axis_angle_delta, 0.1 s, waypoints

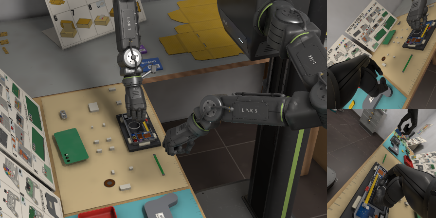R 425 -8 38, 0 -1 -100, 9 100 -1, 6, tips 14 21 91, 16 42 91, 5 37 62, -8 34 56, -18 32 50. L 396 271 127, 0 0 -100, -92 38 0, 1, tips 14 -29 91, 15 -49 92, 6 -36 62, -8 -34 55, -18 -33 49. Base. Camera 749 1248 1084, -24 -75 -61, -95 31 0

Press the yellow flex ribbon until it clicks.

right rotation: 0.02 0.15 -0.99 0.2; gripper: 0.0; thumb: 0.0 0.6 0.0; index: 0.0 0.0 0.0; middle: 0.0 0.0 0.0; ring: 0.0 0.0 0.0; little: 0.0 0.0 0.0
left position: 0.0 0.0 0.0; gripper: 0.0; thumb: 0.0 0.0 0.0; index: 0.0 0.0 0.0; middle: 0.0 0.0 -0.1; ring: 0.0 0.0 0.0; little: 0.0 0.0 -0.1
base: 0.0 0.0 0.0
